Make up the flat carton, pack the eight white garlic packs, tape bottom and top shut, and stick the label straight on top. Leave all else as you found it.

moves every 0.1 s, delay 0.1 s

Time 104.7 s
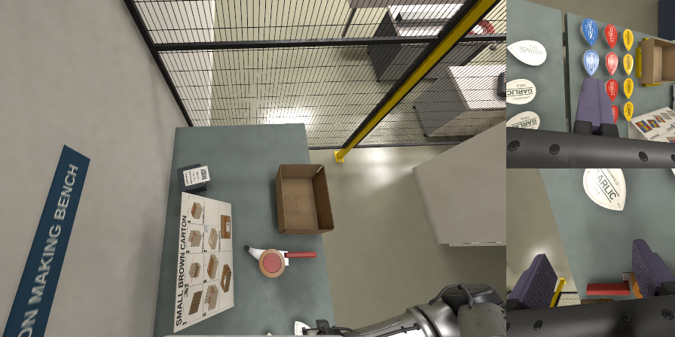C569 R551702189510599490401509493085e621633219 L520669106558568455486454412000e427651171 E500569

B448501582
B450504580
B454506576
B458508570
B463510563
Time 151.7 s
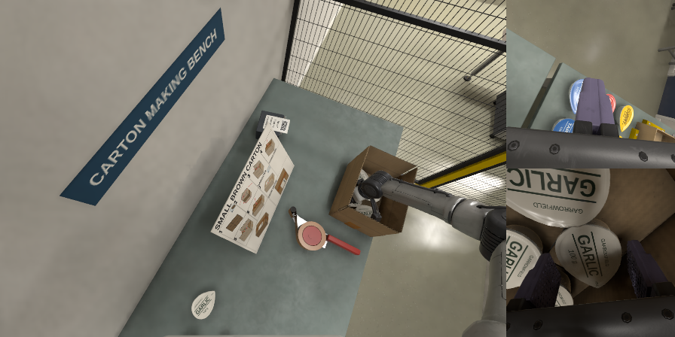C569 R603712302500600500406500465075e628604254 L520669106558568455486454412000e427651171 E500569

R516447517e517469494
R512443514e517467492
R503441504e517469487
R489446490500502500500e516474482
R476459478500505500500
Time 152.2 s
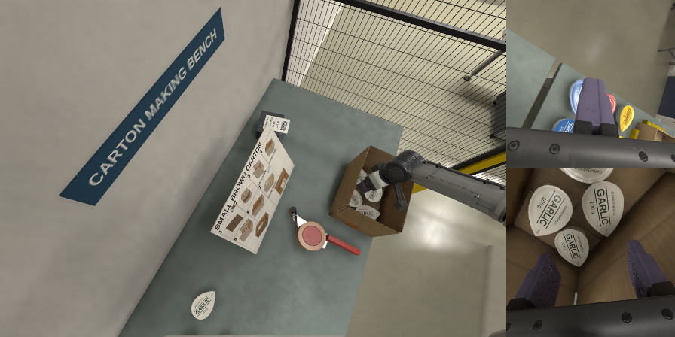C569 R608680307500600500406501466075e640585247 L520668106558568455486454412000e427651171 E500569

R463479466499507501500
R455494459499509501500
R451502456499509500500
R452503456500509500500
R452505456500509500500
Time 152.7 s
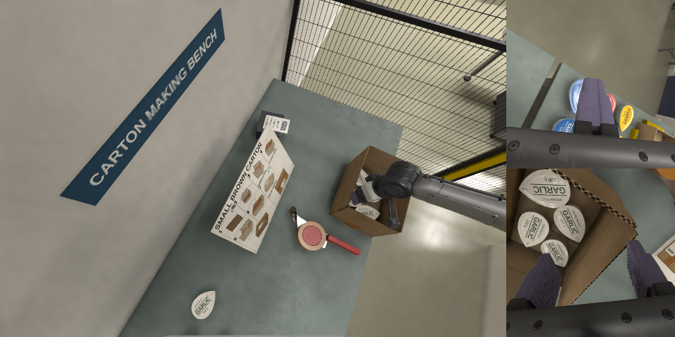C569 R587673288501600500402501479075e641586243 L520669106558568455486454412000e427651171 E500569

R452506456500510501500e491517510
R451507456499510501500
R453508457499509500500
R453511456500509500500
R453513456500509500500
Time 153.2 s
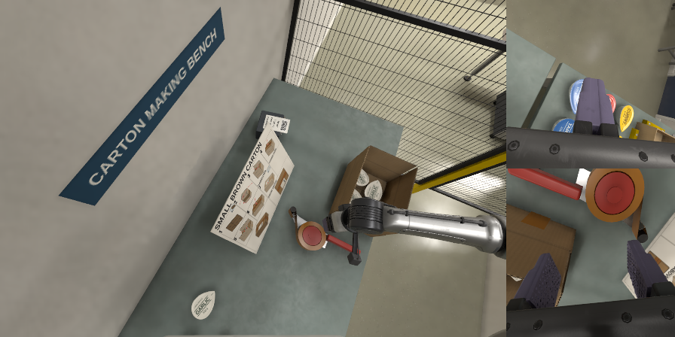C569 R565675268500600500400500494075e636595248 L520668106558568455486454412000e427651171 E500569

R453513457500509500500
R453513457500509501500e465545510
R453514457500509501500e461547506
R453514457499509500500e457549501
R453514457499509500500e454549494
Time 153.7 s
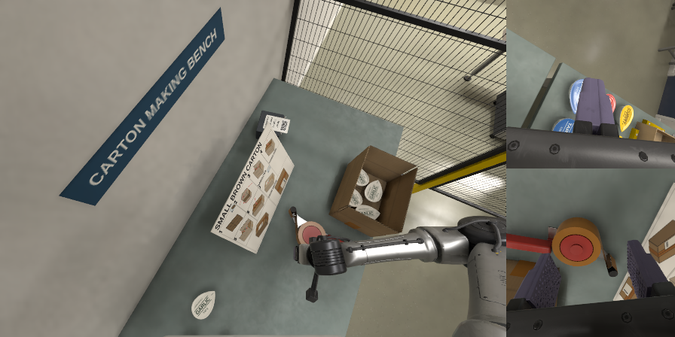C569 R538683243500600500401500512075e615623253 L520668106558568455486454412000e427651171 E500569

R453513457500509500500e452547488
R454513457500509500500e450545483
R454513457500509500500e450541478
R454513457500509500500e450537474
R454513457500509500500e450533470
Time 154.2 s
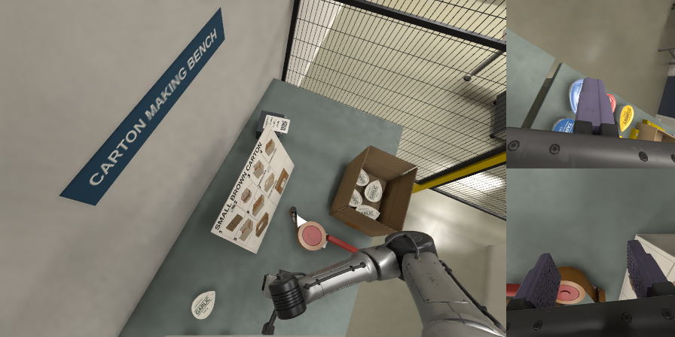C569 R516689223500600500404500527075e594642246 L520669106558568455486454412000e427651171 E500569

R454513457500509501500e450528467
R453513457500509501500e451523465
R453513457500509500500e451519463
R454513458500509500500e453515462
R455513459500509500500e455510462
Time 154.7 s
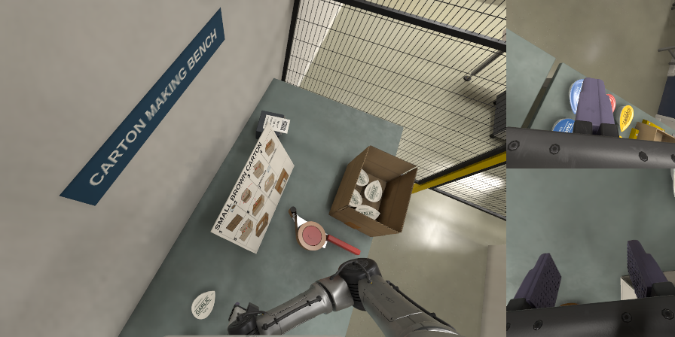C569 R490697199501600500410500544075e563658225 L520669106558568455486454412000e427651171 E500569

R459512462500508501500e460505465
R469508471500506501500e470502474
R481505482500504501500
R492503493
R498501498
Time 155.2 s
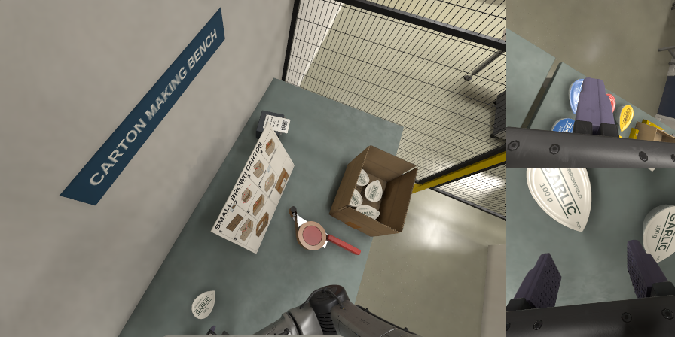C569 R474701184500600500416500554075e550659214 L520669106558568455486454412000e427651171 E500569

hold
hold
B499501502
B495503514
B489506532
B482509549
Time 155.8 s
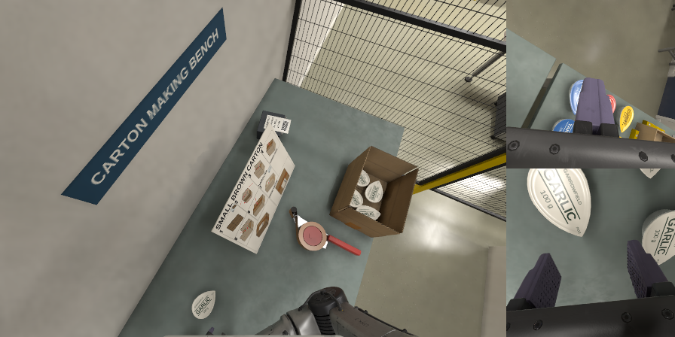C569 R473702184500600500416499554075e549659213 L520669106558568455486455412000e427651169 E500569

B479511558
B480512558
B484511548
B490507531
hold
